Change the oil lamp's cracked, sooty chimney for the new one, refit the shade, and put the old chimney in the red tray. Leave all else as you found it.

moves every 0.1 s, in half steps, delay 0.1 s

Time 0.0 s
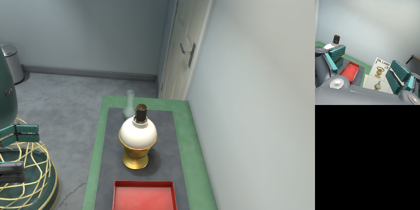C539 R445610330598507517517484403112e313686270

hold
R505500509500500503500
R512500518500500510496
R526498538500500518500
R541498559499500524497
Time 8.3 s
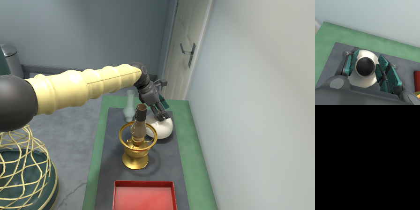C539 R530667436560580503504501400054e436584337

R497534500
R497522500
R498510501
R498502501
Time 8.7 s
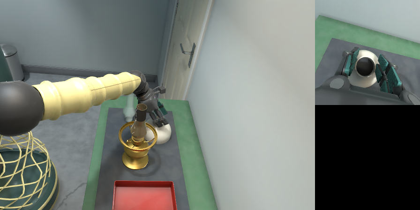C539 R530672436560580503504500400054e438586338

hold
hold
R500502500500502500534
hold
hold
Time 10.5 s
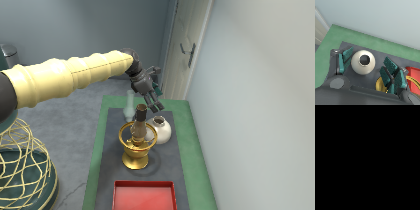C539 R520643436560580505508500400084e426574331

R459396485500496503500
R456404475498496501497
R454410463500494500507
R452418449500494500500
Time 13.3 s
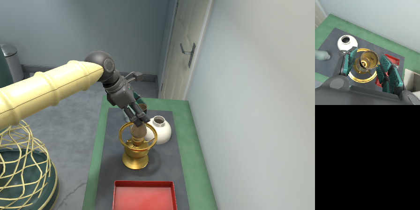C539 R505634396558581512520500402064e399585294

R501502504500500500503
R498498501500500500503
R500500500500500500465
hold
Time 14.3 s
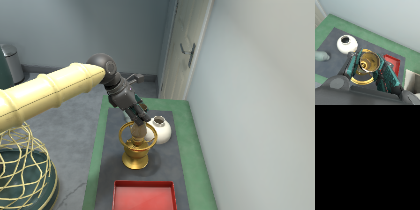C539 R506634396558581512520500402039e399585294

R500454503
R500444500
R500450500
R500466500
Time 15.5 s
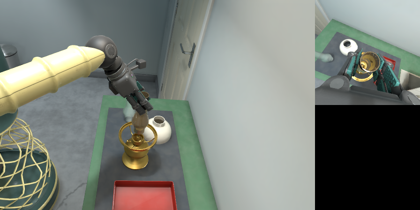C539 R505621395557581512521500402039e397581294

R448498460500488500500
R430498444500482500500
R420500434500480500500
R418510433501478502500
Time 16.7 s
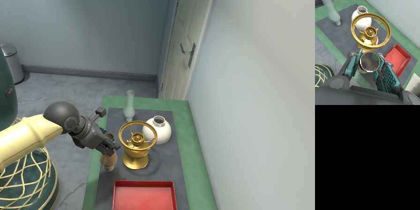C539 R481658376546581536561500421039e371617269

R500542500500494500500
R498526501
R498512501
R498504501
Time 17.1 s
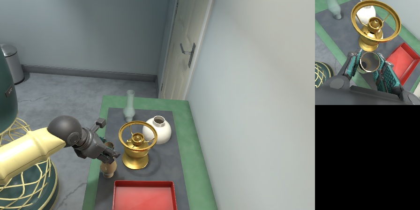C539 R481665375545581537563501422039e371619268

hold
hold
R500498503500500500537
hold
hold
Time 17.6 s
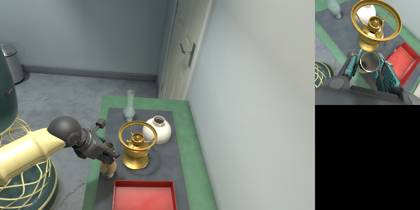C539 R481665376545581537563500422047e371619268

R500500500
hold
hold
hold
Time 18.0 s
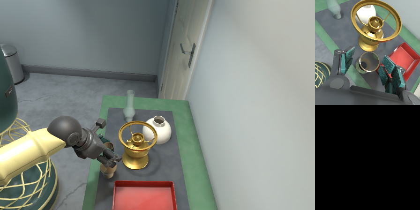C539 R481665375545581537563500422076e371619268

hold
R496486498
R491470495500502500500
R481446493
R476426496500502500500
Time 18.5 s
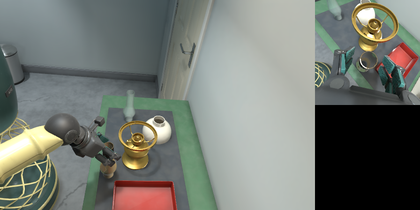C539 R479659374546581537562500422076e368619267

R479420522500504500500
R485428554500506500500
R494452580499506498500
R501476595
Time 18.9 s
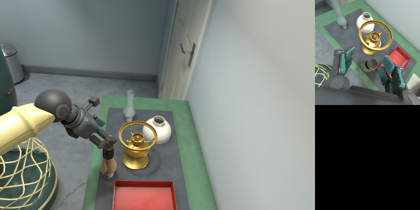C539 R475644384548581535559500419076e373610271

R508488600500502500500
R509494602502504499500e575440552
R507496603502504499500
R506496601
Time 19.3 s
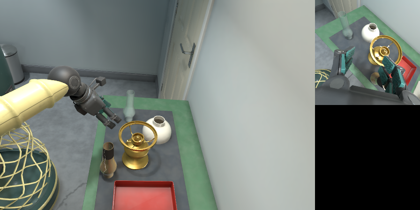C539 R477643406549580534557500418076e389595282

R509494602502502499500
R509494602502504499500
R509496602e569450578
R508498600500502500500e568456579
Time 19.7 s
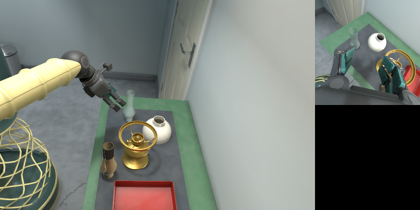C539 R479641428550580533555500416076e404582299

R508506595502504499500e562462581
R506512586502504499500e554470575
R504518559
R501520530502502499500
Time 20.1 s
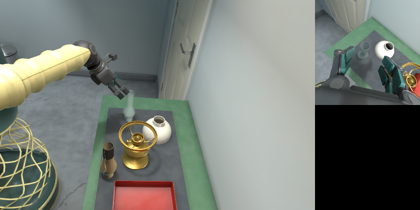C539 R480644446551580532553500415076e415575315

R499512508
hold
R500500500
hold
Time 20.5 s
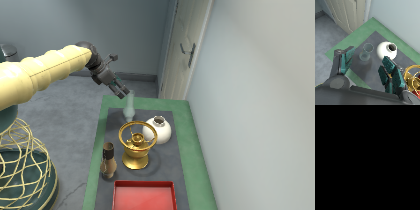C539 R480645447552579532552500415076e417575316

hold
hold
R508512506500500500503
R519528513500500500492
R532548523
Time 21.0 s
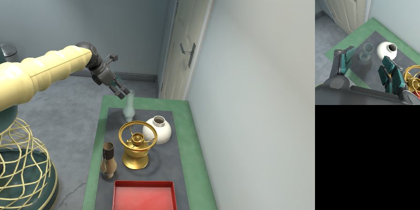C539 R481647448552579532552500415078e419576318

R539560528500500500490
R539562528
R533554524
R524540516
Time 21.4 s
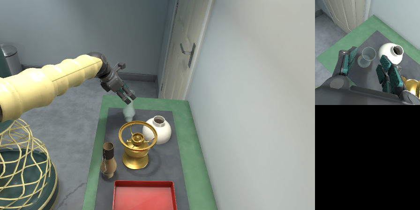C539 R490660453551580532552500415064e428581326

R515526511
R508512506
R504502502499500498503
R500500500499500498503
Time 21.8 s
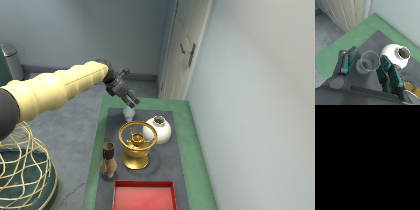C539 R493665456552579532552500415064e430583328

R500500500500500500464
R500500500
hold
hold
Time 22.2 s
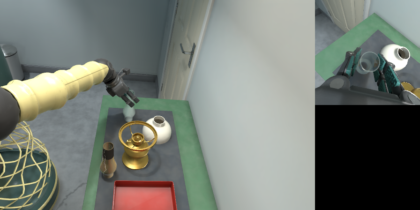C539 R493665455552579532552500415039e430583328

hold
hold
R500484500
R500470500e492492494
R498464501e492490496
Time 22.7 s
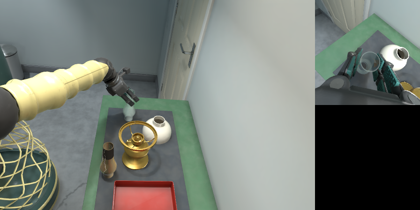C539 R493662455552579532552500415039e429582327

R498466501
R500478503
hold
R500500500
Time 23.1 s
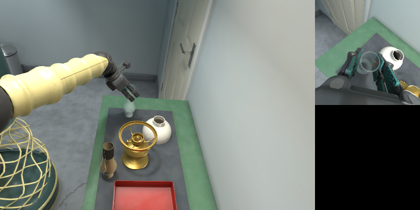C539 R493657456552579532552500415039e428580327

hold
hold
hold
R502488493500502500500
R504472483498504501500
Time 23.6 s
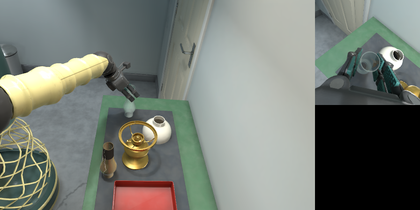C539 R493657455552579532552500415039e427579326

R509448470500506503500
R512428459498510504500
R516416450498510504500
R518410446498512504500
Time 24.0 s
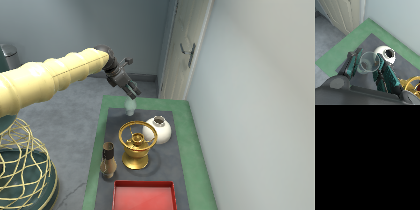C539 R495645448552581528547500412039e420575321

R517414439498512504500
R519424432497512505500e465492467
R522436422497514505500
R525448414498514504500
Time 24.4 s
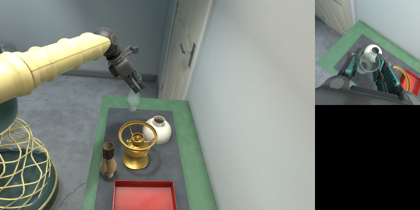C539 R499627433551583523539501408039e412573314

R526462406497514503500
R526476403497514503500
R526490400498512504500
R525504404497512505500
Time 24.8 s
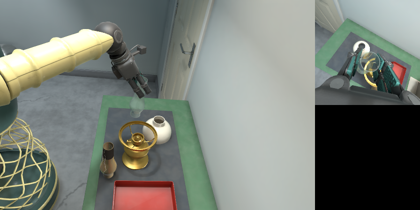C539 R505620413551585517530501405039e405575304

R520520424498512504500
R513534450497510503500
R508538475497508503500
R504532492498506501500
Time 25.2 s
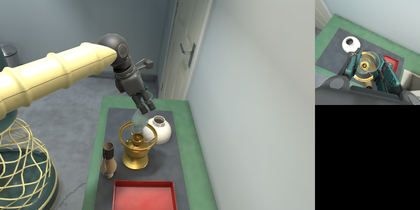C539 R509625398549586512522500403039e403579300

R502520499
hold
hold
hold
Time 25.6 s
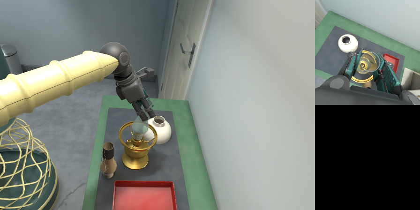C539 R509629397549587510520500402039e403580300

hold
R501504502500500503500
R506510501501500504500e510510502
R506512501
R504508499
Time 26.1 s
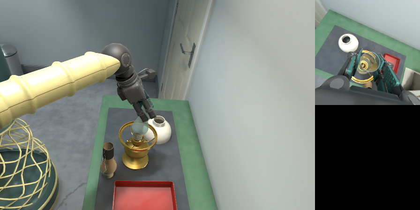C539 R510631397547588511520501402039e404581300

R504502502
R505502503
R500504503500500497500
R492508499501500494500
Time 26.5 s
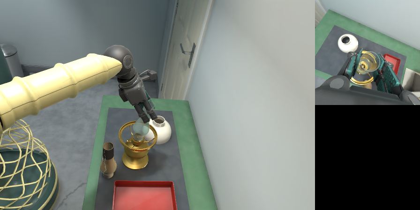C539 R511631397548587511520501402039e405581300

R485512497501500489500
R479512497503500485500
R480510498504500486500
R485508497502500490500
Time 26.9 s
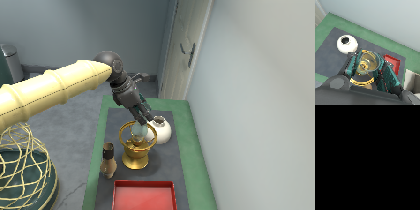C539 R507634396556582512520501402039e400584295

hold
hold
hold
R498502501500500500537
hold
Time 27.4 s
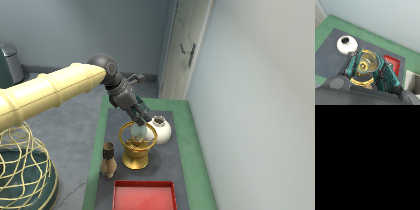C539 R506634396558581513520501402039e399585294

hold
hold
hold
hold
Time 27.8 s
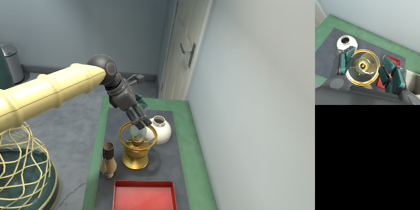C539 R506635396558581513520501402076e399585294

hold
hold
R496486501
R489470499500502500505
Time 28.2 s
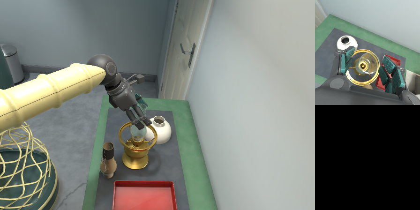C539 R506634396558581513520501402076e399584294

R477444498
R473424505500504500503
R479420528500506500500
R492430556499506498500
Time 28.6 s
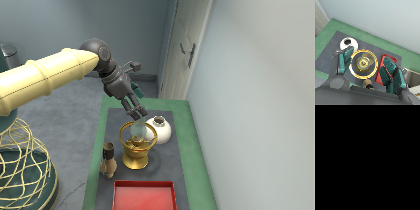C539 R501619398559580511517501402079e396578296

R511462582499506498500e541452562
R527492595500506500503e560460575
R537516594500506500500
R538532590499506498505
